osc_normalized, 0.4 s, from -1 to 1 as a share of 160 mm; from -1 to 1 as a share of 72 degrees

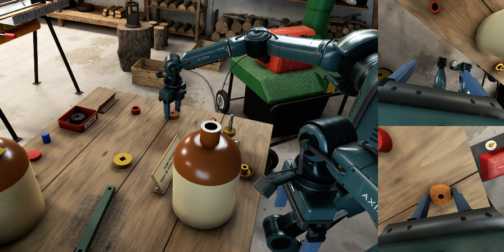R 561 -464 14, 0 -1 -100, -64 -77 1, 54. L 358 201 200, 0 0 -100, 0 -100 0, 110. Base. Camera 589 525 665, -8 -81 -58, -100 6 4

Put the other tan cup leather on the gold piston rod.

[0.000, 0.000, 0.088, 0.000, 0.000, 0.000, 0.07, 0.000, 0.000, 0.000, 0.000, 0.000, 0.000, -1.00, 0.000, 0.000, 0.000]
